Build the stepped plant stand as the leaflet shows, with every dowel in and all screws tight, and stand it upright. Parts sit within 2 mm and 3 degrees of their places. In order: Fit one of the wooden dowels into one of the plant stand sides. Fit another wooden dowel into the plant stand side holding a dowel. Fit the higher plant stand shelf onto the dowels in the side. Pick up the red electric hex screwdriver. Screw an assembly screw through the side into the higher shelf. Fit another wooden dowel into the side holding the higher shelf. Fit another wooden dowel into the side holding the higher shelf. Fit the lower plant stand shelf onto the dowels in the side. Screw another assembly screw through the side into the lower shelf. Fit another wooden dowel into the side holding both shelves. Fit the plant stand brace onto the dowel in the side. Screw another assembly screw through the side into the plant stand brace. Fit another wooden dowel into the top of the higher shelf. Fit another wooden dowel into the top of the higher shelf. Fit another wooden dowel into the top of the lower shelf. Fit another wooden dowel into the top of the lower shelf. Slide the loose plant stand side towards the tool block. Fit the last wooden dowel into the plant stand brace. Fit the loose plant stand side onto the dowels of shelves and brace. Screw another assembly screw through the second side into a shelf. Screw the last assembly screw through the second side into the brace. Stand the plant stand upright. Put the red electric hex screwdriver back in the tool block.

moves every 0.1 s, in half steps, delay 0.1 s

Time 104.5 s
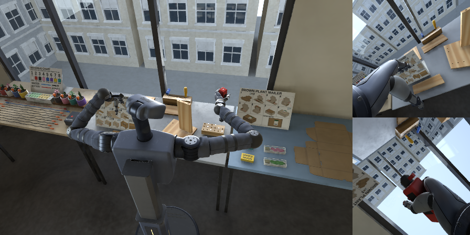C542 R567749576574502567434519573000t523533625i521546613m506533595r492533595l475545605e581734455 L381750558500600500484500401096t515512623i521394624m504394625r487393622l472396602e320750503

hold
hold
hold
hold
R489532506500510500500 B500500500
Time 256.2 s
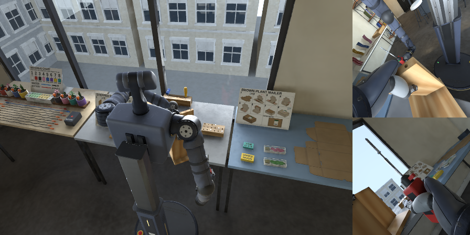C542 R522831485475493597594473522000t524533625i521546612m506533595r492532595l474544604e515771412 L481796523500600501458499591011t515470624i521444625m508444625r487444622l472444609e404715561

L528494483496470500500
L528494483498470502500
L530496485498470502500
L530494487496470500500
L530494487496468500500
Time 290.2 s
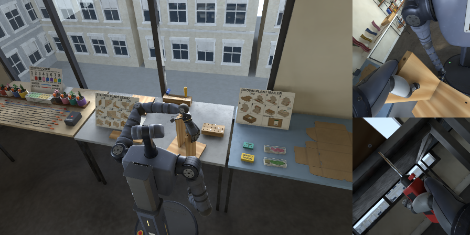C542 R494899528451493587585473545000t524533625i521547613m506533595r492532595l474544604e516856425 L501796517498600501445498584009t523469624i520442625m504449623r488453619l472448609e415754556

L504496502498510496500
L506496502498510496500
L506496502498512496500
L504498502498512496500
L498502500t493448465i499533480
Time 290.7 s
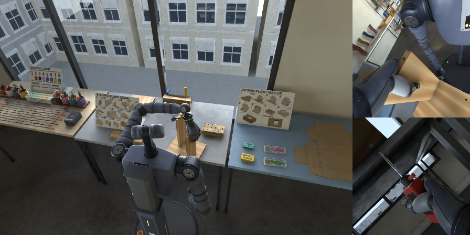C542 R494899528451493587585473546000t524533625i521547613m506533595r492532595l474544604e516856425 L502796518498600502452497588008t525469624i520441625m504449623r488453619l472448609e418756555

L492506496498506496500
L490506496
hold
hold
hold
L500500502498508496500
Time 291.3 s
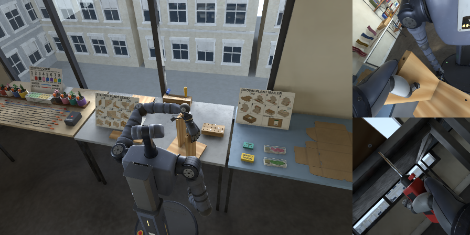C542 R494899528451493587585473546000t524533625i521547613m506533595r492532595l474544604e516856425 L501796517498600502452498588008t524469624i520442625m504449623r488453619l472448609e417756555

L502496502498512496500
L506496502498512496500
L506498502498514496500
L500502500498512496500
L494506496
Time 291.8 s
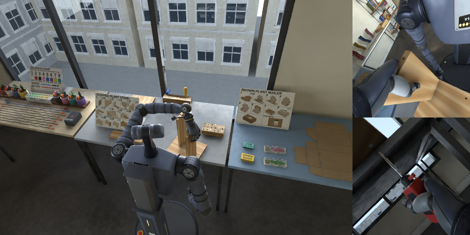C542 R494899528451493587585473546000t524533625i521547613m506533595r492532595l474544604e516856425 L502796517498600502459497591008t525469624i520441625m504450623r488453619l472448609e419757555

L494506496498506496500
hold
L496506500
hold
hold
L496506500498500496500t496455476i500527486m501505497
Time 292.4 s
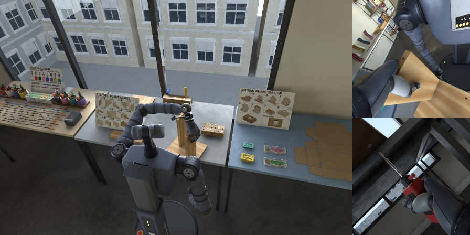C542 R494899528451493587585473546000t524533625i521547613m506533595r492532595l474544604e516856425 L501796517498600502460497591008t525469624i520442625m504450623r488453619l472448609e419757555

L496506500498492496500t495484495i500510496m500502499
L496506500498490496500t500501500i500499500m500499500r500499500l500499500
L496506500498488496500t500502500i500497500m499498500r500498500l500497500
L494506500498488496500t500502499i500496500m500497500r500496500l500496500
L494506502498486498500t500503499i500496500m500496500r500495500l500495500
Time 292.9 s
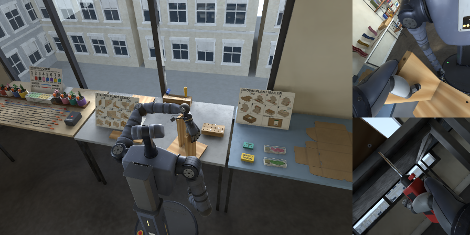C542 R495899528451493587585473545000t524533625i521547613m506533595r492532595l474544604e516856425 L501796517499600501451498587013t526472624i520440625m504448623r488452619l472446609e417756556

L494506502498486498500t494508500i501489500m500485501r500485501l500485500
L494506502500486498500t492514500i501483500m500482501r499474502l500479501
L494506502500486498500t492510501i501487500m500480502r500477502
L494506502500484498500t495505500l500488500
L494506502500484498500t497501500r500494501
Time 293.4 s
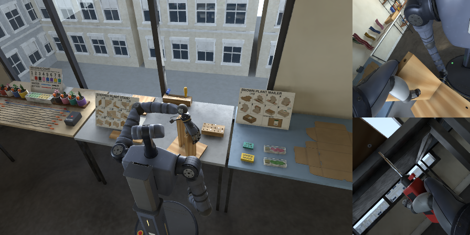C542 R495899528451493587585473545000t524533625i521547613m506533595r492532595l474544604e516856425 L501796517499600501438499579046t517485624i521423625m504425625r488425621l472423610e412753556

L494506500500486500500t498499500
L494506502500486500500m500499500
L494506502500484498500
L494506500500484498500
L494506500500484498500
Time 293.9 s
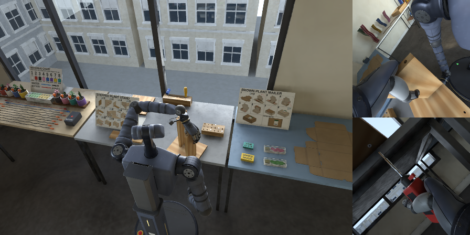C542 R494899528451493587585473546000t524533625i521547613m506533595r492532595l474544604e516856425 L501796517499600500428499570046t516484624i521423625m504423626r487422622l472421609e409750556

L494506502500486498500
L494506502500486500500
L494506500500484500500
L494506500498484500500
L494506502498484498500
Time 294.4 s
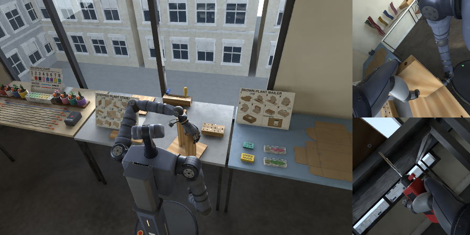C542 R494899528451493587585473546000t524533625i521547613m506533595r492532595l474544604e516856425 L500796517499600500419500559046t516484624i521423625m504423626r487422622l472421609e406746555

L494506502500486498500
L494506502500490500500
hold
hold
hold
hold
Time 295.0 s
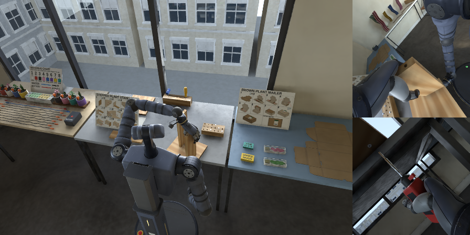C542 R495899528451493587585473545000t524533625i521547613m506533595r492532595l474544604e516856425 L500796516500600501416499554046t516484624i521423625m504423626r487422622l472421609e405743554

L494482502
L494456504
L496436502
L498430500
L500428498
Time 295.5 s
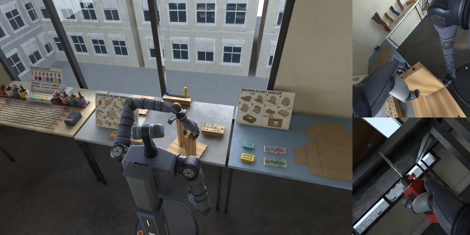C542 R494899528451493587585473546000t524533625i521547613m506533595r492532595l474544604e516856425 L499784517500600500415500553046t516484624i521423625m504423626r487422622l472421609e404739552

L502432498
L500440500
L500450500
L500470498
hold
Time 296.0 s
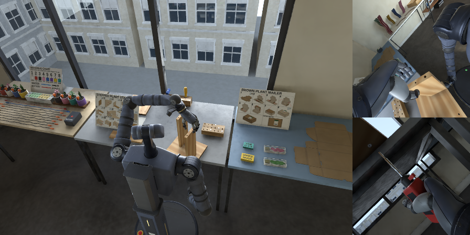C542 R494899528451493587585473546000t524533625i521547613m506533595r492532595l474544604e516856425 L500770517500600500415500553046t516484624i521423625m504423626r487422622l472421609e404734549

hold
hold
R491500468 L498474500
R480500435 L498448500
R472500411 L500440498e508486488
R468498405500502498500 L500448496
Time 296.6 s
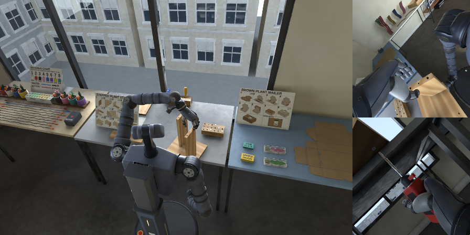C542 R492899519451493587585473546000t524533625i521547613m506533595r492532595l474544604e515854417 L499763517500600500415500553046t516484624i521423625m504423626r487422622l472421609e405732547

R468500403 L500470500
R468498403500502500500
R466500403
R466500401
R470498403
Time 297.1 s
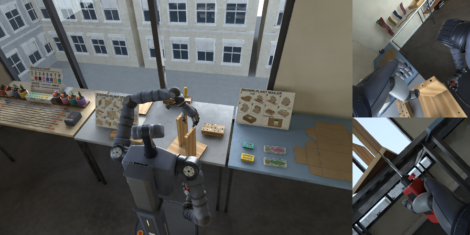C542 R484900492453493588585473544000t524533625i521547613m506533595r492532595l474544604e511848404 L499757517500600500415500553046t516484624i521423625m504423626r487422622l472421609e406731546

R472498405
R474498419500498500500
R480498435500496500500
R489498466
hold
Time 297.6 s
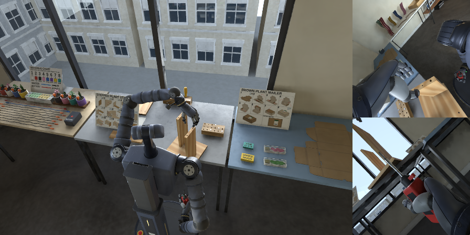C542 R477899471451493587585473545000t524533625i521547613m506533595r492532595l474544604e508843398 L499757517500600500415500553046t516484624i521423625m504423626r487422622l472421609e406731546

R500500500
hold
B501500499
B510500489
B524499473
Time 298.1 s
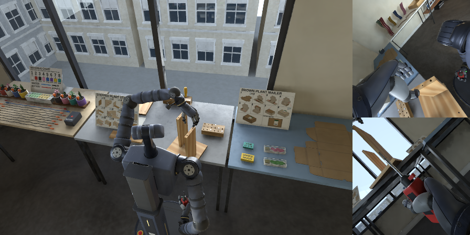C542 R477899470451493587585472545000t524533625i521547613m506533595r492532595l474544604e508844398 L500757517500600500415500553046t516484624i521423625m504423626r487422622l472421609e407731548

B534499460
B535499460
B525499472
hold
hold
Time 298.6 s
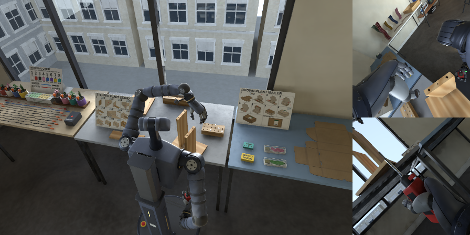C542 R485899481462493592590473535000t524533625i521547613m506533595r492532595l474544604e507844404 L514758525499600499422500563046t516484624i521423625m504423626r487422622l472421609e423731564

hold
hold
hold
hold
hold
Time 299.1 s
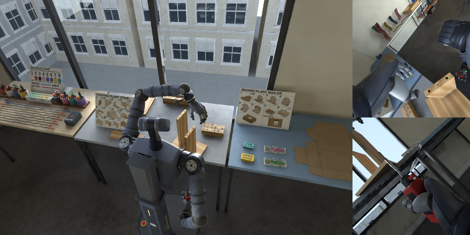C542 R485899480462493592590473535000t524533625i521547613m506533595r492532595l474544604e507844404 L513758524500600500422500563046t516484624i521423625m504423626r487422622l472421609e423731563

hold
Lt499502501i500497501m500502499
Lt499510501i498489501m500516490r500508498l501504500
Lt499520500i496479500m501527475r501530480l504523494
Lt500524499i495477498m502530461r502537460l507538476
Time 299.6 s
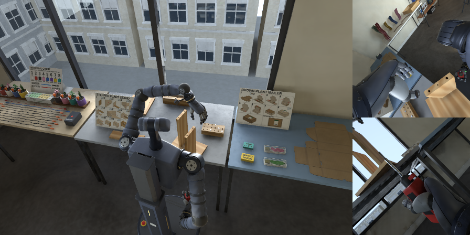C542 R485899480462493592590473535000t524533625i521547613m506533595r492532595l474544604e507844404 L512757523500600500422500563050t515489625i520416626m504432620r487427621l473423609e423731563

Lt500520498i496483497m501518460r503528453l506535456
Lm500507475r502510466l503517458
Lm501500489l501504476
Lm501500496
Lr500499496l500500497
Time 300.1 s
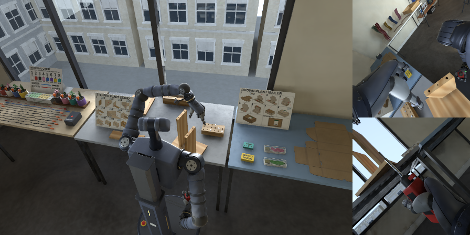C542 R485899480462493592590473535000t524533625i521547613m506533595r492532595l474544604e507844404 L512757523500600500422500563071t515512623i515395624m506456577r490461570l479461563e423731563

Lr500500498l500500498
Lr500500498
Lr500500499l500499499
hold
Lr500499499
L500502502t500492502i500507502
L508520523498500500500t501485501i500517499
L519540548494500503500t501485500i500517497
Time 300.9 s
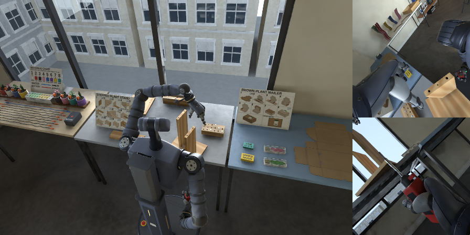C542 R485899480462493592590473535000t524533625i521547613m506533595r492532595l474544604e507844404 L512758524500600500422500563067t515509624i515398625m507456574r490460566l479461560e423732564

L526556568492500505500t500489497i500513493
L531562577492500505500t500491492i501512484
L532560581492498503500t500488483i501511486
L532556581492498503500i501510490
L534554585492496505500t501489489i501509497
